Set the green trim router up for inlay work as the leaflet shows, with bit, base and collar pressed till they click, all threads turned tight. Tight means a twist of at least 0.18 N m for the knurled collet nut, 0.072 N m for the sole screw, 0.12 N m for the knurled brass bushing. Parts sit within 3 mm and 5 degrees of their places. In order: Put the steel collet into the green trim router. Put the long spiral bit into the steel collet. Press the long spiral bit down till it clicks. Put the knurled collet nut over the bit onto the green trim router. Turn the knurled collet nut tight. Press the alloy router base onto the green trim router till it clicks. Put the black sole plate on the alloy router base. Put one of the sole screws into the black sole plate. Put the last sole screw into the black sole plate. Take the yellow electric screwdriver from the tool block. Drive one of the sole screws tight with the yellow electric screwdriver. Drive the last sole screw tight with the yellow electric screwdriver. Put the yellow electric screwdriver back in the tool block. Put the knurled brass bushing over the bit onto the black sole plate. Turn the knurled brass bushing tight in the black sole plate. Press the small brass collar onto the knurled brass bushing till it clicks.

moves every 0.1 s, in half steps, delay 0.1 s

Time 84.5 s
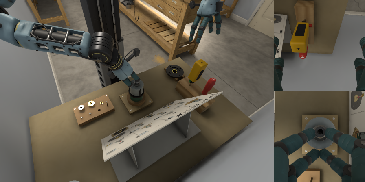C553 R498611348540588524552500414012t518488631i519515631m481506630r481493630e402543340 L575581388517595475583500556112t519566631i519434631m481434631r481566631e589525474

R498496501i503494498
R499496503502500495500i503494498
R499498503505500490500i503494498
R499500503508500487500i503494498
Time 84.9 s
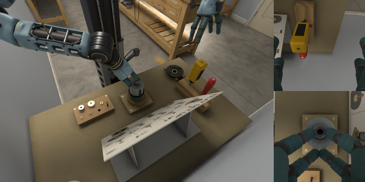C553 R498611348541588524551500414011t518488631i519515631m481506630r481493630e401543339 L575581388517595475583500556112t519566631i519434631m481434631r481566631e589525474

R498502501508500487500i503494498
Ri503494498
R498500501502500495500i503494498
Ri503494498
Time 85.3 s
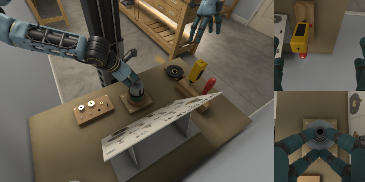C553 R498611348547584528552500414011t518488631i519515631m481506630r481493630e400542340 L575581388517595475583500556112t519566631i519434631m481434631r481566631e589525474

Ri503494498
Ri503494498
Ri503494498
Ri503494498
R501500502i503494498
Ri503494498
Ri503494498
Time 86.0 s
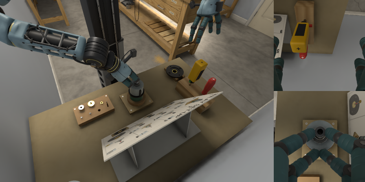C553 R498611348547583528552500414011t518488631i519515631m481506630r481493630e399541340 L575581388517595475583500556112t519566631i519434631m481434631r481566631e589525474

Ri503494498
Ri503494498
R499500504i503494498
R499502504i503494498
R499504503i503494498
R498506501i503494498
Ri503494498
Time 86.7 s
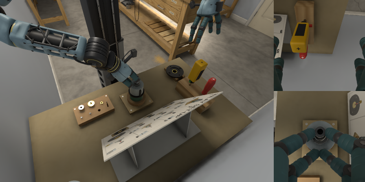C553 R498612348547584528552500414011t518488631i519515631m481506630r481493630e400542340 L575581388517595475583500556112t519566631i519434631m481434631r481566631e589525474

R499504503i503494498
Ri503494498
Ri503494498
Ri503494498
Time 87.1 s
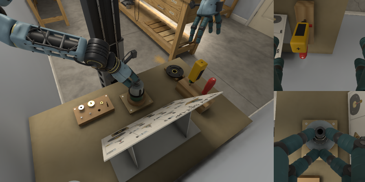C553 R498612348547583528552500414011t518488631i519515631m481506630r481493630e400542340 L575581388517595475583500556112t519566631i519434631m481434631r481566631e589525474

Ri503494498
R500500500i503494498
Ri502494498
Ri502494498
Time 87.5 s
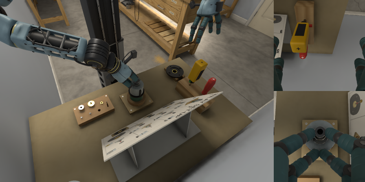C553 R498613348547584528552500414011t518488631i519515631m481506630r481493630e400542340 L575581388517595475583500556112t519566631i519434631m481434631r481566631e589525474

Ri502494498
Ri502494498
Ri502494498
Ri502494498
R499500503i502494498
R499502503i502494498
R499504503i502494498
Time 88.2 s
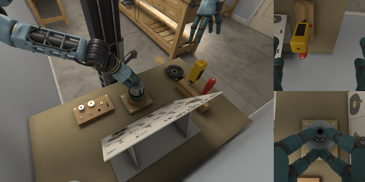C553 R498613348547584528552500414011t518488631i519515631m481506630r481493630e400543340 L575581388517595475583500556112t519566631i519434631m481434631r481566631e589525474

Ri502494498
Ri502494498
Ri502494498
Ri502494498
Ri502494498
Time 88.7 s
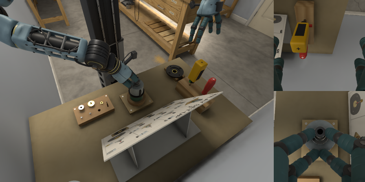C553 R498613348547583528552500414011t518488631i519515631m481506630r481493630e400543340 L575581388517595475583500556112t519566631i519434631m481434631r481566631e589525474

Ri502494498
Ri502494498
R498500501i502494498
R498502501i502494498
R498504501i502494498
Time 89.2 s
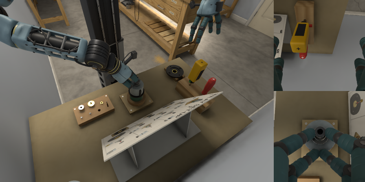C553 R498613348547583528552500414011t518488631i519515631m481506630r481493630e400543340 L575581388517595475583500556112t519566631i519434631m481434631r481566631e589525474

R499504503i502494498
R499504503i502494498
R499504503i502494498
Ri502494498
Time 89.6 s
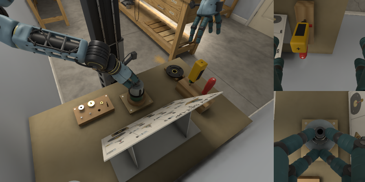C553 R498614348547583528552500414011t518488631i519515631m481506630r481493630e400543341 L575581388517595475583500556112t519566631i519434631m481434631r481566631e589525474

Ri502494498
Ri502494498
R498500501i502494498
Ri502494498
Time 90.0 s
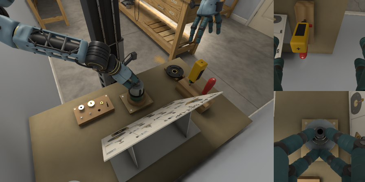C553 R498615348547583528552500414011t518488631i519515631m481506630r481493630e400543341 L575581388517595475583500556112t519566631i519434631m481434631r481566631e589525474

Ri502494498
Rt500503499i502495498m500498499r500502499
Rt500501500i501498500m500499500r500501500
Rt500499500i500501500m500501500r500499500
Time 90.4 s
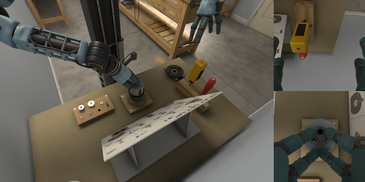C553 R498615348547583528552500414011t518487631i519515631m481506630r481493630e400543341 L575581388517595475583500556112t519566631i519434631m481434631r481566631e589525474

Rt500497500i500503500m500503500r500497500
Rt500495500i500505500m500505500r500495500
Rt500490499i500510499m500513500r500487500
Rt500493500i500506500m500513501
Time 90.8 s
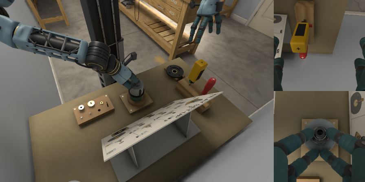C553 R498615348547583528552500414017t518485632i519518632m481509630r481491630e400543341 L575581388517595475583500556112t519566631i519434631m481434631r481566631e589525474

Ri500502500
Ri500499500r500495500
hold
Rm500501500
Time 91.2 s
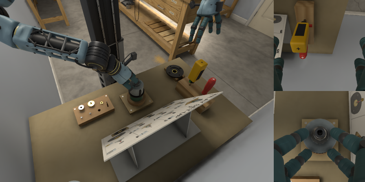C553 R498615348547583528552500414029t518478632i519523631m481521631r481479631e400543341 L575581388517595475583500556112t519566631i519434631m481434631r481566631e589525474

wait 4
R499496503
R499490503
R499480503
R499470503
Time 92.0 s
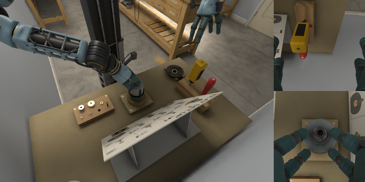C553 R498614348547584528551500414029t518478632i519523631m481522631r481478631e400543341 L575581388517595475583500556112t519566631i519434631m481434631r481566631e589525474

R501460502
R499454503
R498464501
hold
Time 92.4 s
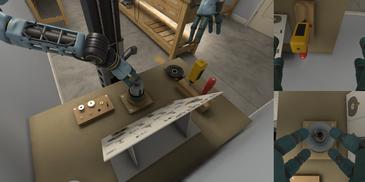C553 R498607348547584528552500414029t518478632i519523631m481522631r481478631e399541339 L575581388517595475583500556112t519566631i519434631m481434631r481566631e589525474

hold
hold
hold
R477496489496474506500t501505500i500494500m500495500r500504501
R451494475488448515500
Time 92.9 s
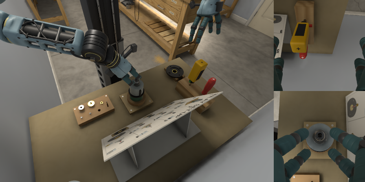C553 R498606348547584528552500414029t518478632i519523631m481522631r481478631e399539339 L575581388517595475583500556112t519566631i519434631m481434631r481566631e589525474

R425498461480418522500
R409508453473400524500t500505498i500494498m500494498r500505498
R406526450465390521500t500501500i500499500m500499500r500502500
R408546454462388518500r500501500
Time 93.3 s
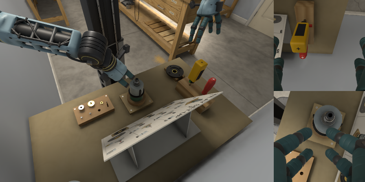C553 R488606343527590534580499440018t519483631i519517631m481517631r481482631e400535335 L575581388517595475583500556112t519566631i519434631m481434631r481566631e589525474

R419570463460388512500
R435588472458388506500i500501500m500501500
R453602480457388498500
R469604490459394493500
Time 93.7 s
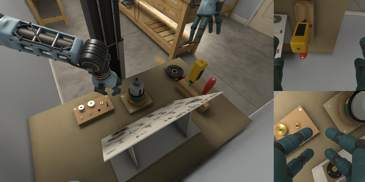C553 R473616336502598521600498500017t519483632i519516631m481516631r481483631e402535333 L575581388517595475583500556112t519566631i519434631m481434631r481566631e589525474

R482594498470416492500
R492574501479444495500
R497546503488470496500
hold
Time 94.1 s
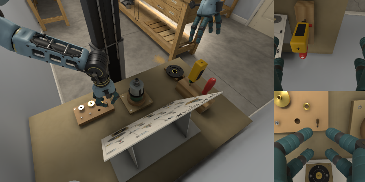C553 R469633333499600503587499549018t519483632i519517631m481517631r481483631e403540336 L575581388517595475583500556112t519566631i519434631m481434631r481566631e589525474

hold
hold
R498500501500500500500
hold
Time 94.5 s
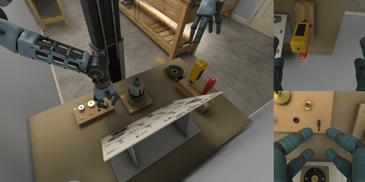C553 R469635334500600500584500554018t519483632i519517631m481517631r481483631e403541336 L575581388517595475583500556112t519566631i519434631m481434631r481566631e589525474

hold
R501498502
R501506502
R501522502
R500536500
R501544502
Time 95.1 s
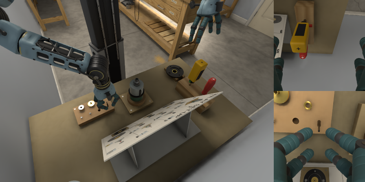C553 R470637333500600500584500554018t519483632i519517631m481517631r481483631e404542337 L575581388517595475583500556112t519566631i519434631m481434631r481566631e589525474

R499538503
R499528503
R498516501
hold
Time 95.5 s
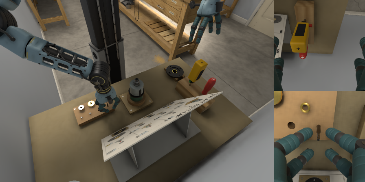C553 R470644333500600500584500554018t519483632i519517631m481517631r481483631e406546338 L575581388517595475583500556112t519566631i519434631m481434631r481566631e589525474

hold
hold
Rt500506500i500495500m500496500r500506500
hold
Rt500506499m500496500
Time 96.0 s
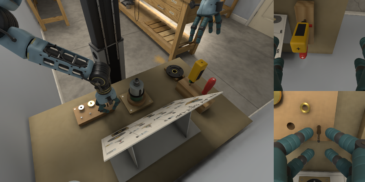C553 R470644333500600500584500554013t519486632i519515631m481515631r481485631e406546338 L575581388517595475583500556112t519566631i519434631m481434631r481566631e589525474

Rt500506499i500495500m500495500r500506499
Rt500506500i500495500r500506500
Ri500495500m500496500
Rt500499500i500501500m500495500r500505500
